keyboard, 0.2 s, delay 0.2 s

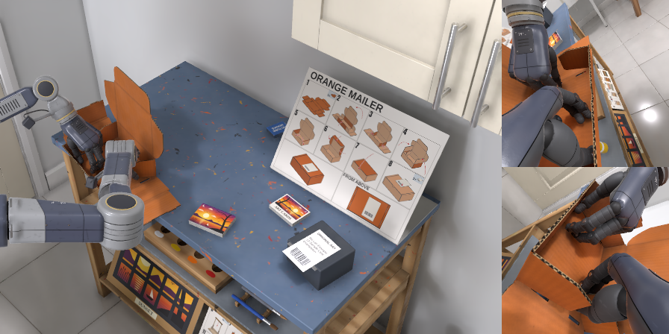R -319 1238 1321, 32 91 26, -58 -2 81, 0, tips 17 37 126, 23 53 126, 6 48 123, -10 43 56, -22 42 51. L -454 1239 1359, 0 100 1, -84 -1 54, 39, tips 11 -20 124, 23 -74 125, 6 -74 125, -10 -40 66, -21 -39 60. Base. Camera 2039, 0 68 74, 100 0 0

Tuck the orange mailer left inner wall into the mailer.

L> a3 s8 thumb 1 0 0
